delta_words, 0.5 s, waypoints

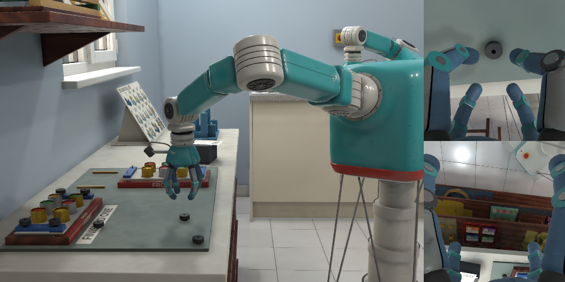R 502 199 1747, 0 100 0, -66 0 -75, 126, tips 0 -73 123, 72 0 123, 0 72 123, -72 0 123. L -79 373 1185, 0 100 0, -60 -1 80, 46, tips 0 30 123, 30 0 123, 0 -30 123, -29 0 123. Base. Camera 457, 0 20 98, 100 2 0

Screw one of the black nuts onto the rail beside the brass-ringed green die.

R right 0 L down 34 tipaway 0 close 9t500497499i494500499m500504499r505500499 B500500500
